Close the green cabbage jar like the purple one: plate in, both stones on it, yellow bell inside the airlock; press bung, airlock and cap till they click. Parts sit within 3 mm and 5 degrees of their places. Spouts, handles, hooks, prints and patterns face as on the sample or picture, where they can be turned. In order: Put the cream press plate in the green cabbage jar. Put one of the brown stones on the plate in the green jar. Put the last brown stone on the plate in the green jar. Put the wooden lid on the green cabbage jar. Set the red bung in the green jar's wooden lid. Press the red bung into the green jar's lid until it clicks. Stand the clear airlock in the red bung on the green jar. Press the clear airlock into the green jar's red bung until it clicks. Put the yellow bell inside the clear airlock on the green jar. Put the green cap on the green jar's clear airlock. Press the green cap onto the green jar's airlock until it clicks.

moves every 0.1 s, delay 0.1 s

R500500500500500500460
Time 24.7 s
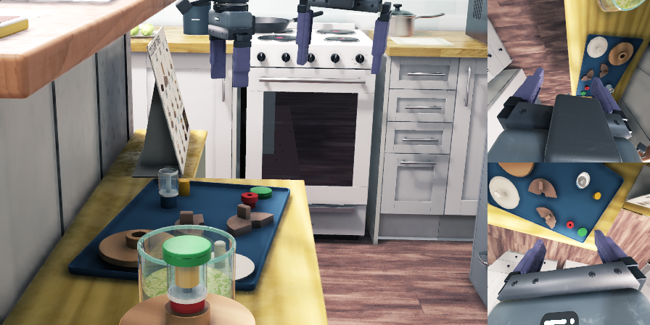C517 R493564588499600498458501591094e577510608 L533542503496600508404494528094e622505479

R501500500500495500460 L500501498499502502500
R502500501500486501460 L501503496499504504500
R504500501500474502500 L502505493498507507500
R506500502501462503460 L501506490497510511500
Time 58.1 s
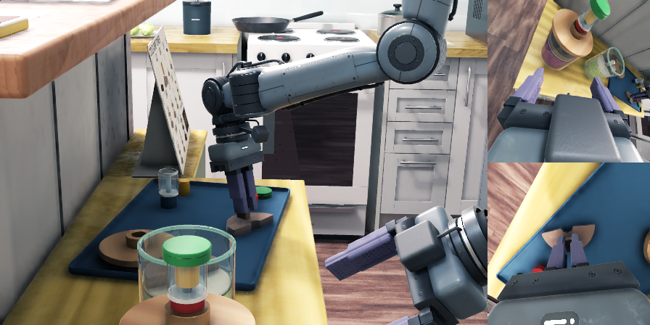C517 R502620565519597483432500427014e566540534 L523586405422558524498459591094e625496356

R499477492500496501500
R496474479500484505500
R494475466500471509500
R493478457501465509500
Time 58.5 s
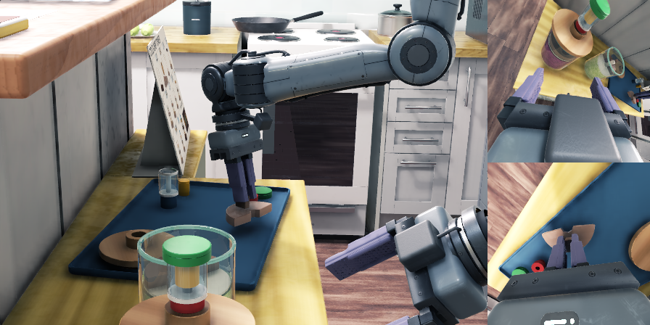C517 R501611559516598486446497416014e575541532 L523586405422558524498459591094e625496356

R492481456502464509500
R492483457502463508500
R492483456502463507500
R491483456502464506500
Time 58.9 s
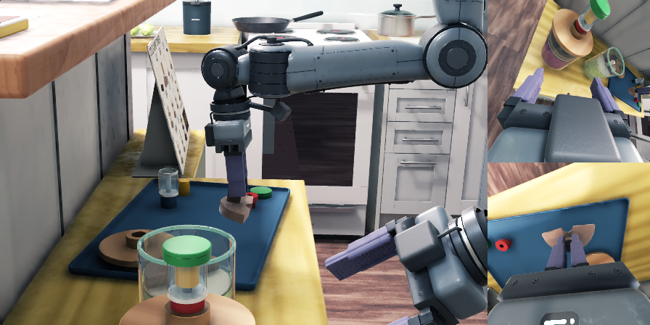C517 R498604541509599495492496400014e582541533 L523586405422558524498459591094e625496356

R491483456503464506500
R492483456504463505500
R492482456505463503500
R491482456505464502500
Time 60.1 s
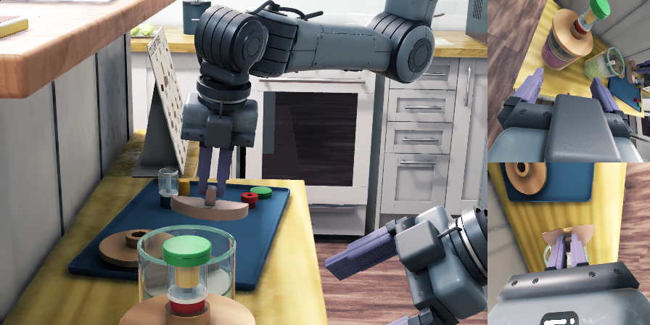C517 R488582478488597519598509515014e556538531 L523586405422558524498459591094e625496356

R493499456506467495500
R495504468504477496500
R497508480502487498500
R499506492501494499500
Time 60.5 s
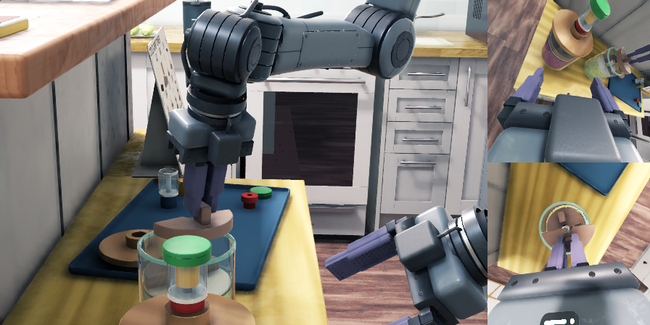C517 R486582462485597521585501553014e549535521 L523586405422558524498459591094e625496356

R499502498
hold
hold
hold
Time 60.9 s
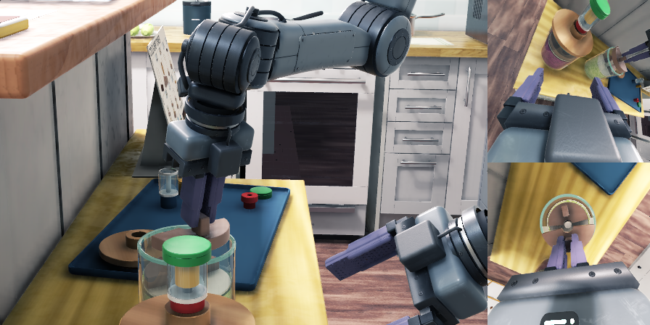C517 R486584460485597521582500558014e547534520 L523586405422558524498459591094e625496356

R501502499
R501505499
R501508499
R500510500
R500515500
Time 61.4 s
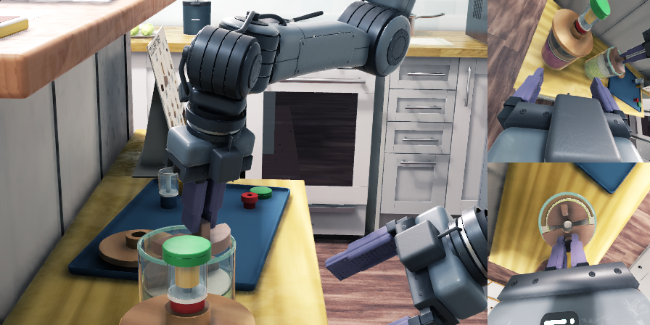C517 R486586460485597521582500557014e547534520 L523586405422558524498459591094e625496356

R500519500
R500521500
R499519500
R499515501
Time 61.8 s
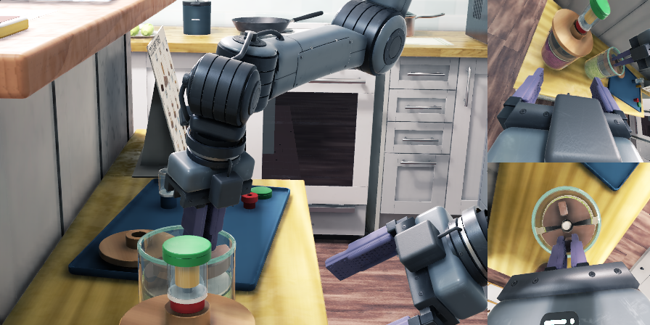C517 R486595460485597521582500557014e545533521 L523586405422558524498459591094e625496356

R500511501
R501506500
hold
R500500500
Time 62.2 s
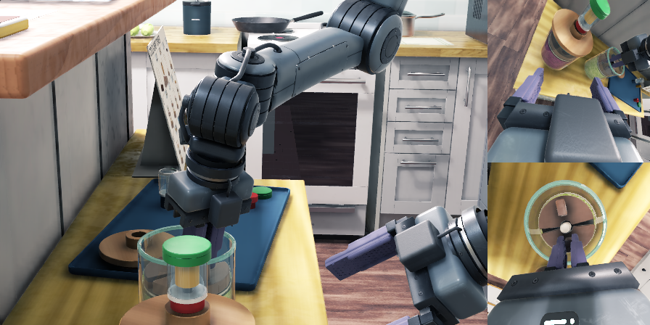C517 R486599460485597521582500557014e544533521 L523586405422558524498459591094e625496356

hold
R500501500500500500510
R500501500500500500507
hold
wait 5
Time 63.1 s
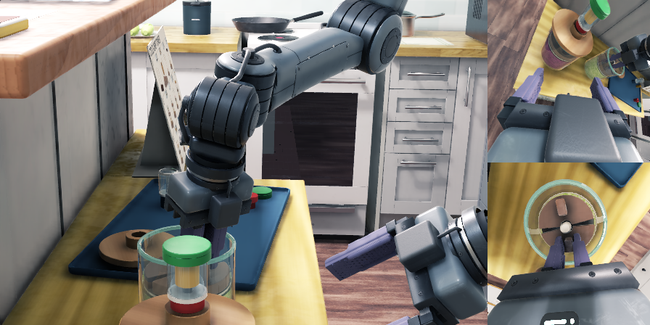C517 R486600460485597521582500557021e544533521 L523586405422558524498459591094e625496356

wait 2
R500487500500500500540
R499475502500499501540
R496470510501495503540
R492471521503492505540
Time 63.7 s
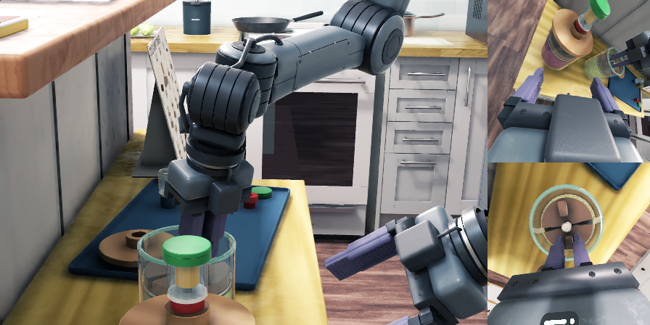C517 R485592461484596521581501559021e546534523 L523586405422558524498459591094e625496356

R488480532504489507540
R485492538505486509500
R484502541505485510500
R484507540504486510500
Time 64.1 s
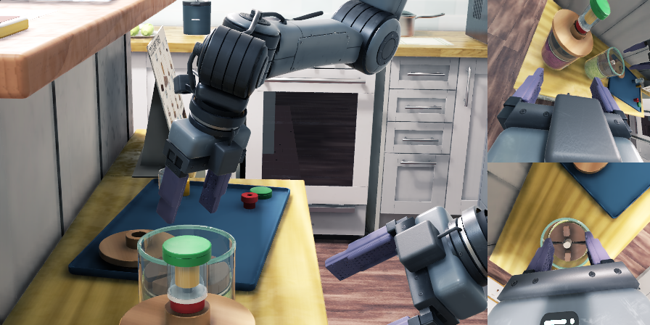C517 R481585473470593522570505571065e545535535 L523586405422558524498459591094e625496356

R485510538504485509500
R485512537505485509500
R485513537505486509500e471465550
R485513536504486509500e468458544
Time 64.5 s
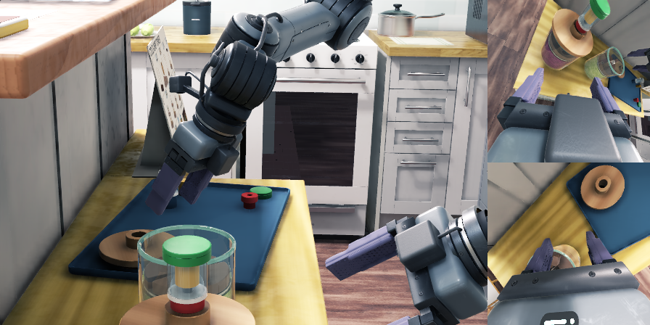C517 R473590492450584519548509587065e533522563 L523586405422558524498459591094e625496356

R486514536504485509500e466452536
R486514537504485509500
R487515537505485509500
R488515537505485509500
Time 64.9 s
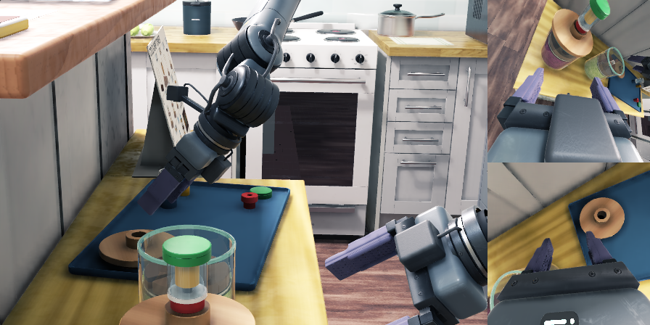C517 R466596508435575511526509596065e518501575 L523586405422558524498459591094e625496356

R488514537505486509500e486476504
R487515537505486509500e500493507
R489516535504486509500e509506508
R490517531504486509500e514513506
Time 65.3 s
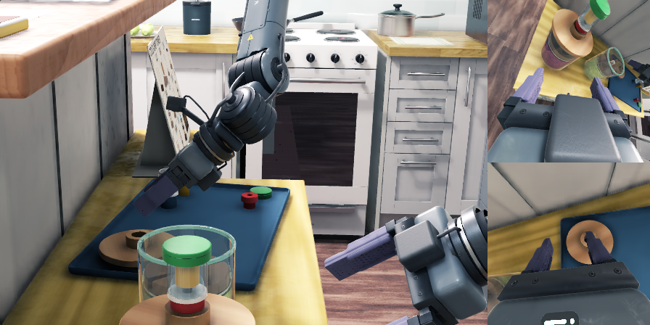C517 R459602525424564500504504600065e516496577 L523586405422558524498459591094e625496356

R493517519503490506500e514517502
R497516509502495504500e513517499
R500510503501498502500e510513499
R501504501e506506501
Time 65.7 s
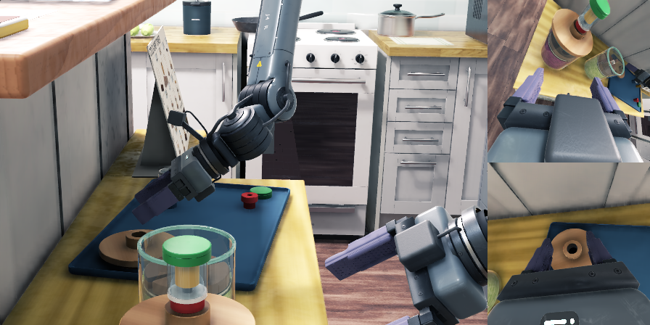C517 R457609532419558493491500600065e521502578 L523586405422558524498459591094e625496356

Re503502502
hold
hold
R498508499e505508497
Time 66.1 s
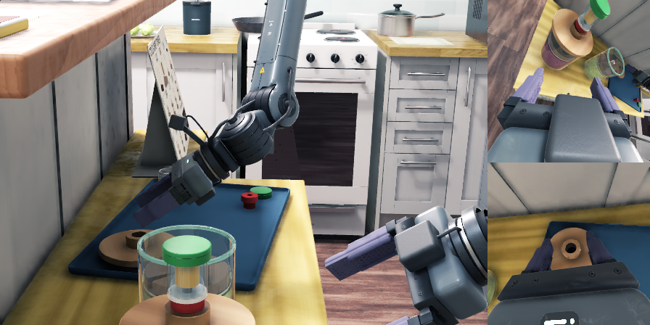C517 R457610532419558492490500600065e522504578 L523586405422558524498459591094e625496356

R495515499e509516494
R495519499e511518491
R494519499e510518489
R495515499e506513490
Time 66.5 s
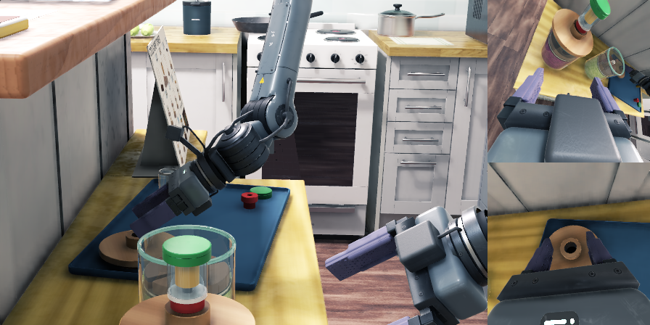C517 R455615532419558492490500600065e526509576 L523586405422558524498459591094e625496356

R497509500e503507493
R498504500
hold
hold
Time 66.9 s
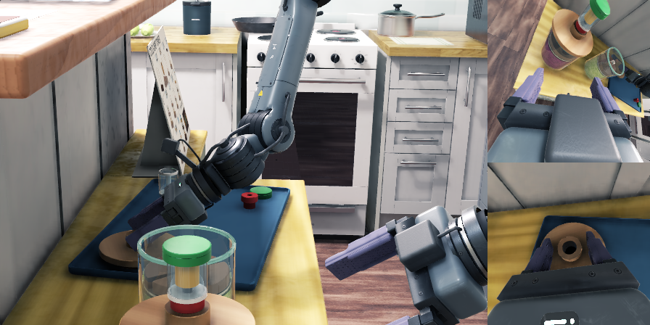C517 R453620532419558492490500600065e528513572 L523586405422558524498459591094e625496356

hold
R500500501500500500473
hold
R500500500
hold
